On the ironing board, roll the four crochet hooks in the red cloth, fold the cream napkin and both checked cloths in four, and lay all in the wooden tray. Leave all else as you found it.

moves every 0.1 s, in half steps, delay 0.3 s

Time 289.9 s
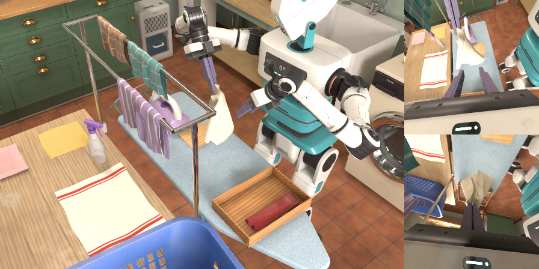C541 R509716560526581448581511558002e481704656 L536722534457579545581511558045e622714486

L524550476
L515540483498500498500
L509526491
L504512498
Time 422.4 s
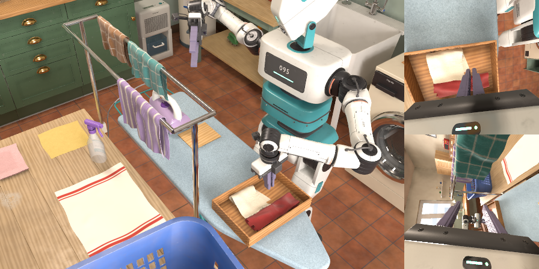C541 R489700586492533406505594533068e512708717 L560789509512598515580482558006e625730486

R474484502516530497500 L502518498500500494500
R472484504516530497508 L502518498498502494500
R472486504515530493500 L500516498
R472486506511530491507 L500514500
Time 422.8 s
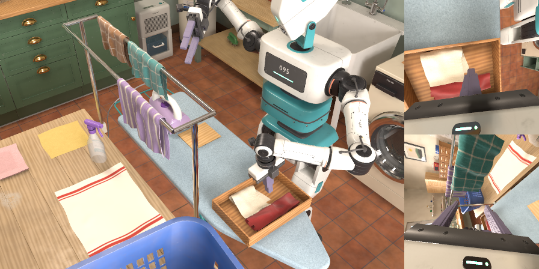C541 R482697588471544415516590541080e518690715 L560794508517597514579478557000e622732487

R472484504511530491500e533436456 L500514500
R472484504511532491508e519446451 L500512500
R472484504511532491500e510454449 L500510500
R472486504513530491505e502460448 L500510500
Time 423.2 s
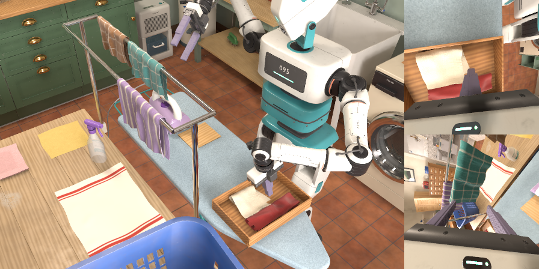C541 R476693588455555429530584546095e529669707 L560798508520597514579476556000e621734487

R474486502511526491500e494468449 L500508500
R478488500509524493500e491478457 L498506500
R486492501506516494500e490486469
R492494501504510498500e491494483 L500502500
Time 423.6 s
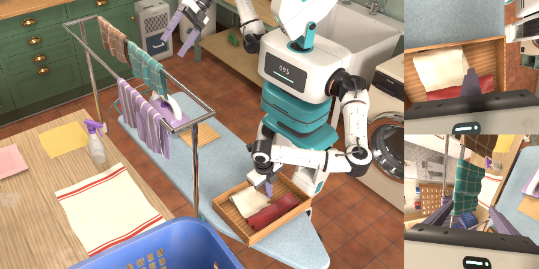C541 R470690589445565447547576544108e532658695 L560800508520597513579476556000e621735487

Re494498494
R498500500500502500503
hold
R500500500
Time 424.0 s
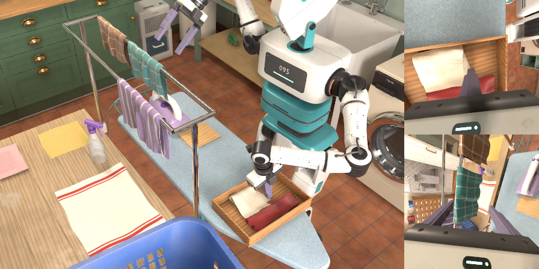C541 R466688589442570458556572541108e530655688 L560801508520597513579476556000e621735488

hold
hold
hold
hold
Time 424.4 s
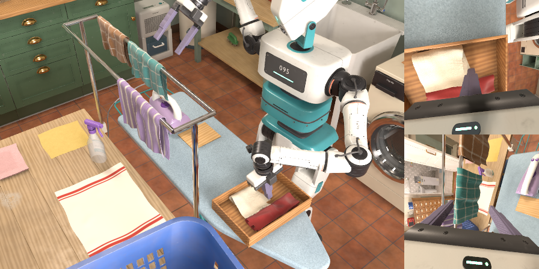C541 R466688589441570459557572540110e529655687 L560801508520597513579476556000e621735488

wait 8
L498500498
L498500496
L496500494
L497502490
L497502490
L497502492
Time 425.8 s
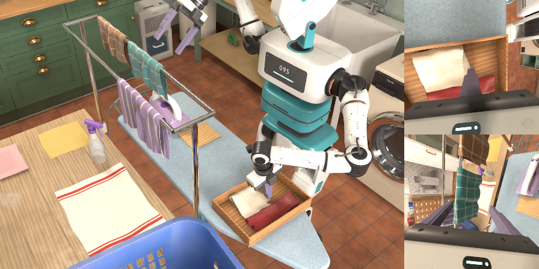C541 R466688589441570459557572540111e529655688 L560801507520597514579476556000e621735488

L497502490
L497502490
L496502494
L498502496
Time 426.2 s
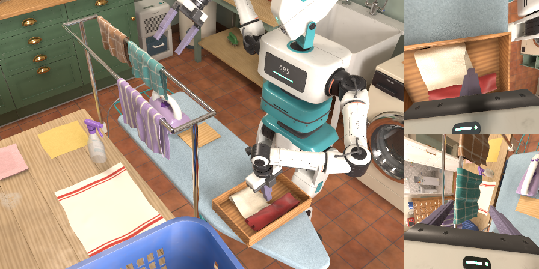C541 R466688589441570459557572540111e529655688 L559802505520597514579476556000e620735488

L500504498
hold
hold
hold
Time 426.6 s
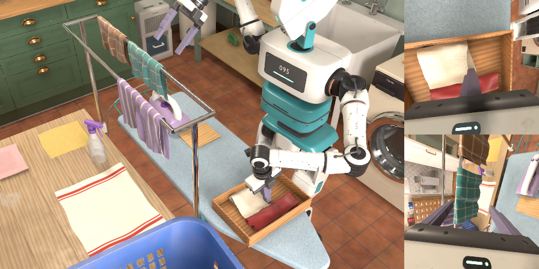C541 R466688589441570459557572540111e529655688 L559802504520597514579476556000e620735488

L500492500
L502484502502498502500
L502468504502498504500
L502454506502500506510
L500442506501498510509
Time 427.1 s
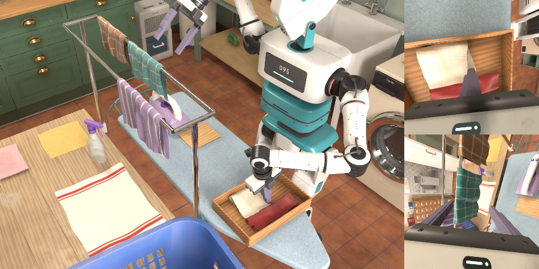C541 R466688589441570459557572540111e529655688 L559802504520597514579476556000e620735488

L497436508503498516515
L495434510505498520500
L491434513505498520513
L489434515505498518500
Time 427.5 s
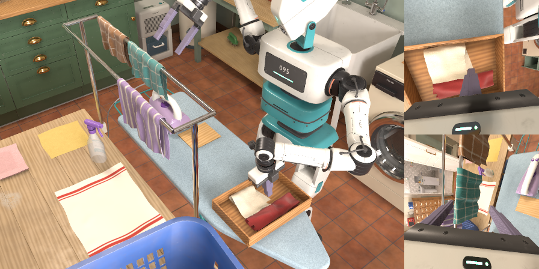C541 R466688589441570459557572540111e529655688 L559792505514598515579480557006e624732486

L487434515505500518512
L487440515503500518500
L487448513503498516500
L491464509503498510500
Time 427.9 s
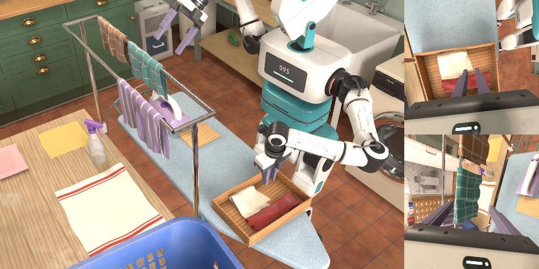C541 R466688589441570459557572540111e529655688 L557777508499598518581491558023e631727485

L494480506502500506500
L496492502
hold
L500500500
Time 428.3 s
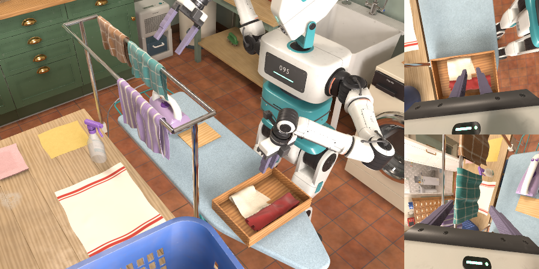C541 R466688589441570459557572540111e529655688 L555766510487597519581499559028e634724485

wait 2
L502508500500500498500
L504516498500500494494
L508532497499500490500
L512546497497502486485
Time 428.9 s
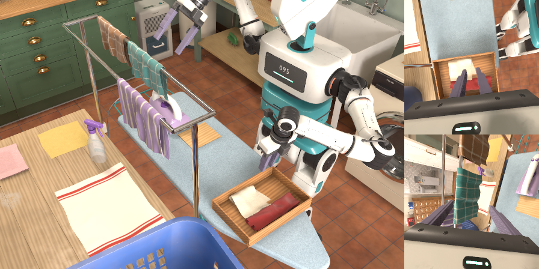C541 R466688589441570459557572540111e529655688 L554765511486597520581500558028e634724485

L514558497497502482500
L514564495496502478494
L514566495496502478500
L512566495495502480495
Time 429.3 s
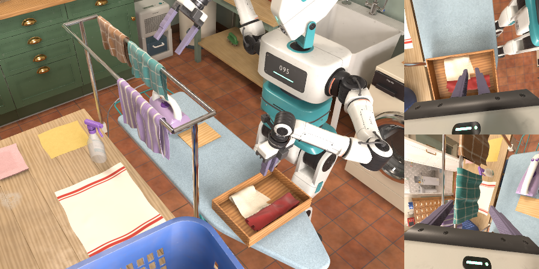C541 R466688589441570459557572540111e529655688 L556772510493598519581495558013e632726485

L510564495497502480500
L508564497497502482500
L504558498497502490500
L502550498498500496500
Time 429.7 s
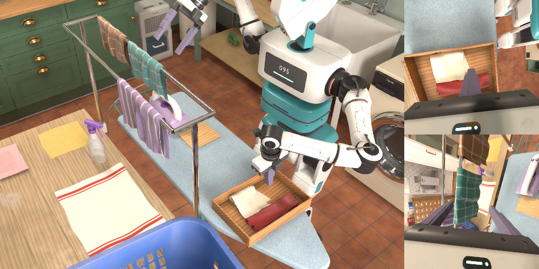C541 R466688589441570459557572540111e529655688 L559784509508598517580484557000e626730486

L502534498
L500520500500500500500
L500510500
hold
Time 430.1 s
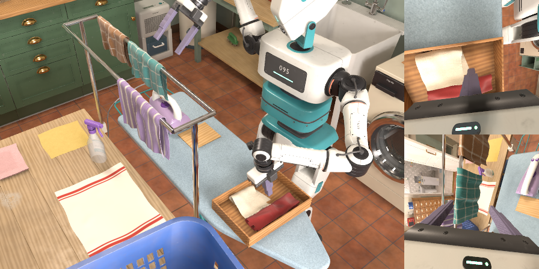C541 R466688589441570459557572540111e529655688 L560799508519597515579476557000e621735487

hold
hold
hold
L500502500
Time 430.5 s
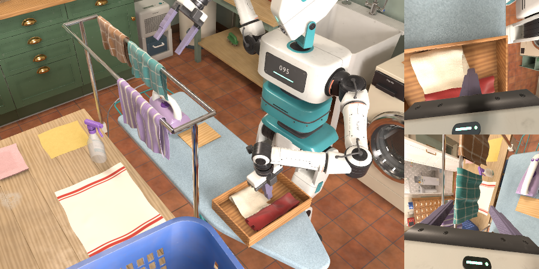C541 R466688589441570459557572540111e529655688 L560802508519597515579476556000e622736488

hold
L502504500
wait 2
L500502500
hold
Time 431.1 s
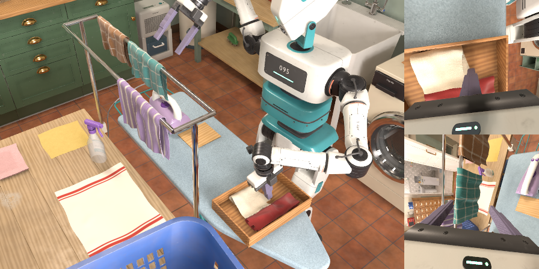C541 R466688589441570459557572540111e529655688 L560803508519597515579476557000e622736488

L500502500
L500504498
L498504494
L499504490
L499504488
L499504488
L499506488
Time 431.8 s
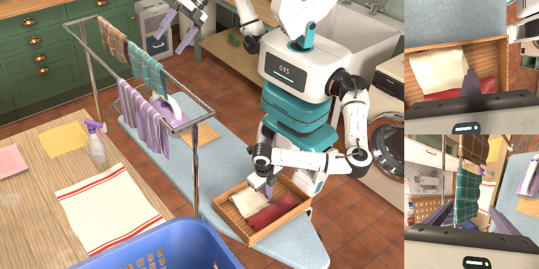C541 R466688590441570459557572540111e529655688 L560803508519597515579476556000e622737488

L499506488
L499506488
L499506488
L499506490
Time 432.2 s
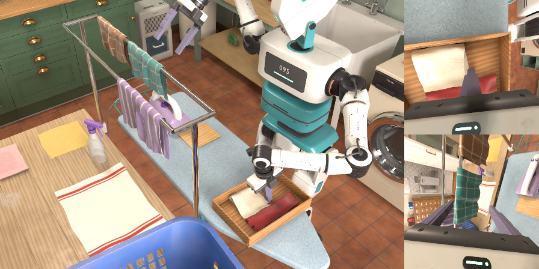C541 R466688590441570459557572540111e529655688 L560803506519597515579476556000e622736488

L499506490
hold
hold
hold
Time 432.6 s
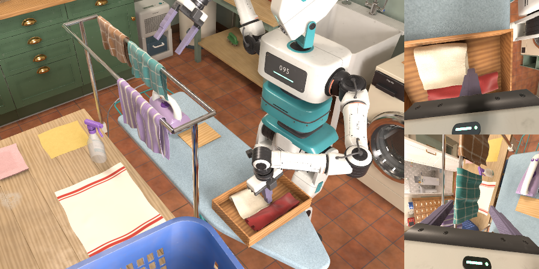C541 R466688590441570459557572540111e529655688 L560803504519597515579476556000e621736488

hold
L502498498
L502488498
L502468500498500502500
L502452504498500506510
L500440506501500512509
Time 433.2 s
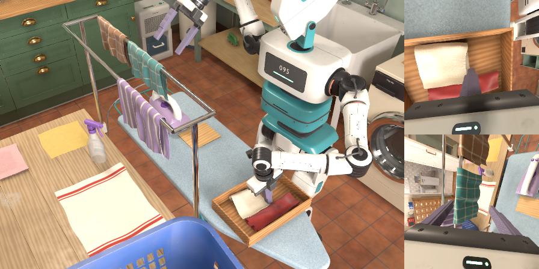C541 R466688589441570459557572540111e529655688 L560802503520597515579476556000e621736488

L497434508505500516515
L493432512505498518500
L489434513505498520513
L487434517505498520500
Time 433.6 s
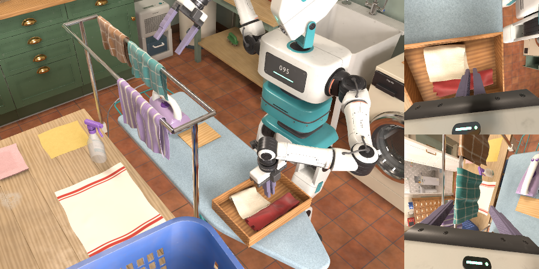C541 R466688590441570459557572540111e529655688 L560793504514598514580480557009e625732486

L485434519505498518520
L483440517503498516500
L485450517503500514500
L489464513503500510500
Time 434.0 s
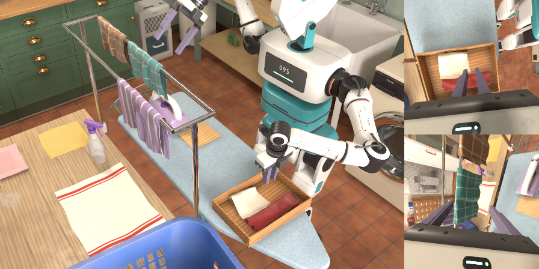C541 R466688589441570459557572540111e529655688 L557776507497598518581492557028e631728485

L491480507502500506500
L496492504
L500498502500500502503
hold
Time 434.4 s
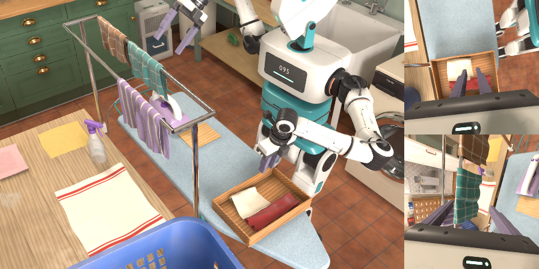C541 R466688589441570459557572540111e529655688 L554766510487597519582499558028e633725485

hold
hold
hold
hold
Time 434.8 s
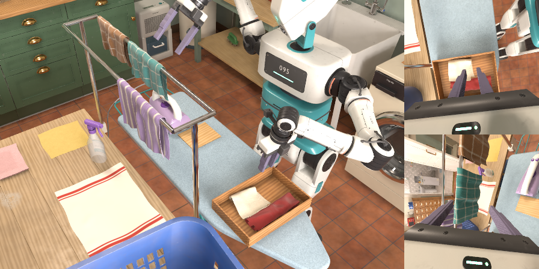C541 R466688589441570459557572540111e529655688 L554765511486597519582500558031e633725485

R496500498 L500496500504500502500
R490500493500498498500e482506493 L498488502506500504503
R483502489502498496500e467508486 L498478504509500509500
R475506484504500494503e460508475 L496470506515500513507
R473508480505500492500e456508467 L497464508519500517500
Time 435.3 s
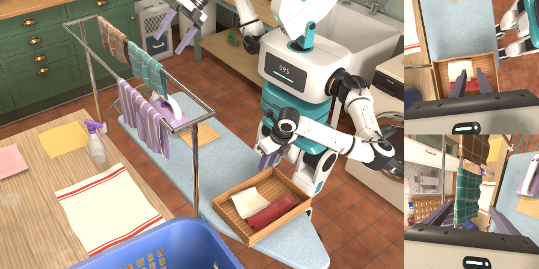C541 R466688589441570459557572540111e529655687 L554765511485597521582500558031e634725485

R471508478507500492505e456510465 L497460508523500520505
R469510480507500492500e459510463 L497460510523502520500
R471512480505500492503e461512463 L495462510523502520504
R473512482505500492500e462514465 L495462510523502520500
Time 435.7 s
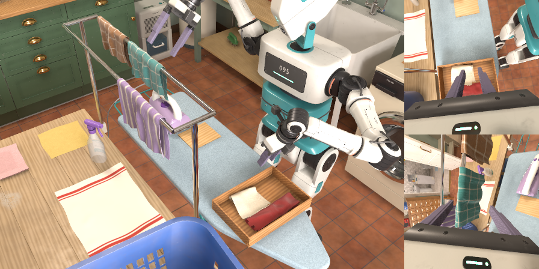C541 R460689585445574461560567543111e521657682 L554758512475591532581502558043e639725485

R475514482507500492500e464516465 L495464510523500520504
R479516484507500492500e466516468 L495466510523500520500
R481516485505500492500e470516470 L497470510523502520504
R481518487505500492500e472518470 L497470510525502518500
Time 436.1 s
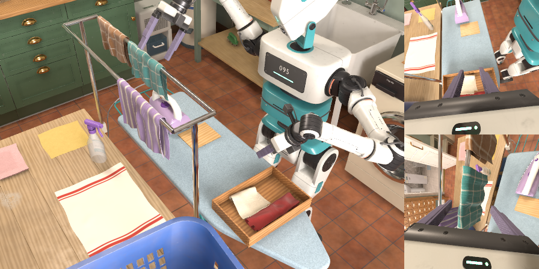C541 R454692581450579464564561546119e512659674 L553749514462579547582505558051e646726486

R483522489507500490500e474518470 L495470512527500516504
R485526489507500490500e478514470 L495472510527500516500
R485530489507500492500e480516475 L495472512525502516503
R487534491507500492500e482516477 L495474514525502516500
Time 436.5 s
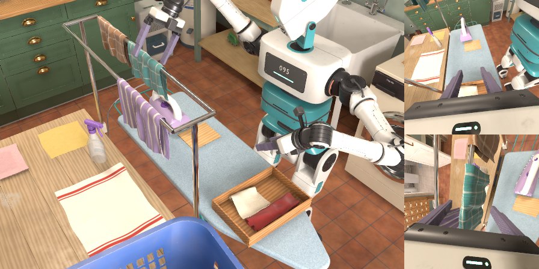C541 R450696578456584468568554549119e505663667 L552742517452563561581506558059e652728487

R487536491505500490500e486514477 L493474512525502516504
R489538491505500490500e481518479 L493474512525502516500
R490542493507500492500e477524480 L493476514525502516503
R492540495507500492500e483520483 L493480512523500516500
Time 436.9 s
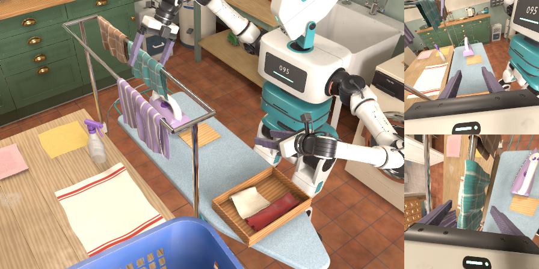C541 R447702576461588472571548552119e500666660 L551737519447547571581505558062e655731488

R494534496504500494500e489514485 L495486510521500514500
R498524498502500496500 L498490506515500509500
R498514498502500498481 L498494504508502505500
R496504498
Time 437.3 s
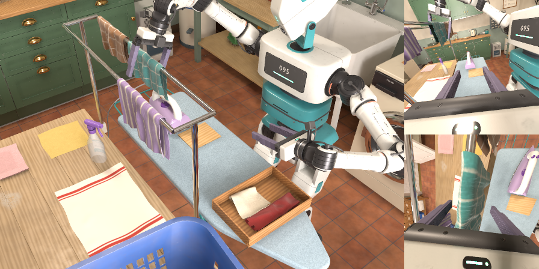C541 R445711574468592477575539554119e496671656 L549731522442524578581504559069e657735489

R494500496500500498461 L500500502502500500500
R492498495 L500500500
R492496495500500500460e493510489
R492496493500500502469e487516489
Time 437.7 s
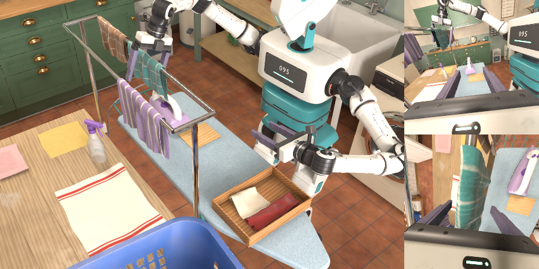C541 R444714573469593478575538554119e495672654 L549730523442517580581503558069e657737490

R490496493500500500468e487518489
R492496493500500500500e489518489
R494496496500500500485e489518489
R494496498e491516491
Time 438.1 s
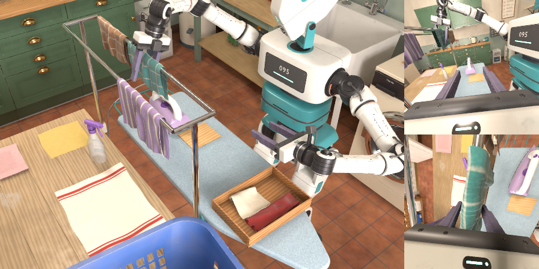C541 R442713572470593478575537554049e494674652 L549730522442517580581503558069e657737490

R496498498e492512493
hold
hold
hold
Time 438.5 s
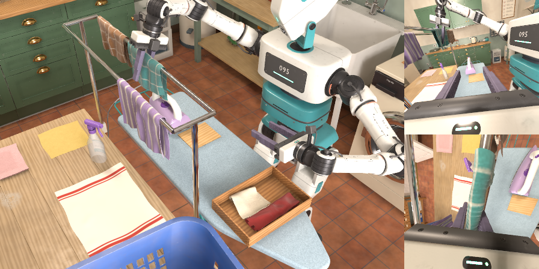C541 R441712571470593478575537554026e491678649 L549730523442517580581503558069e657737490

hold
hold
hold
R500500500500502500497
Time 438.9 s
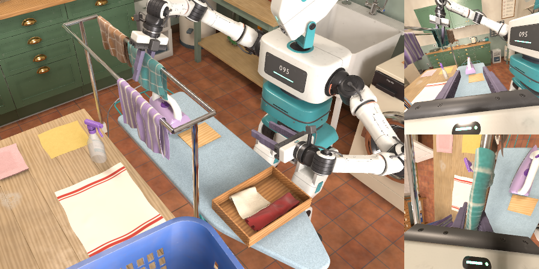C541 R441713571470593478575537554026e491679649 L549730523442517580581503558069e657737490

hold
hold
hold
R500500500500498500497
hold
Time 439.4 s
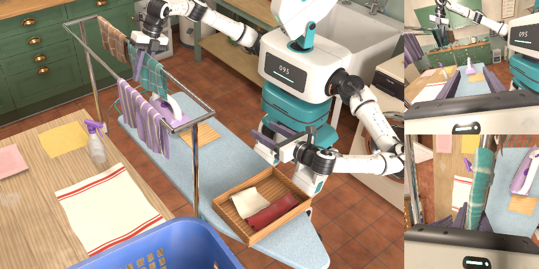C541 R441713571470593478576537554026e491679649 L549730523442517580581503558069e657737490

R500500500500500500497
hold
R500500500500500500497
hold
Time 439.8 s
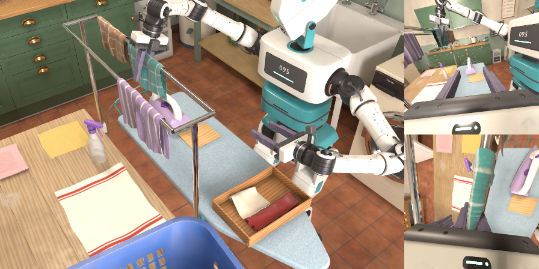C541 R441713571470593478575537554020e491679649 L549730523442517580581503558069e657737490

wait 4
R502496502
R502492502500500502500
R504484504
R508474505498500504500
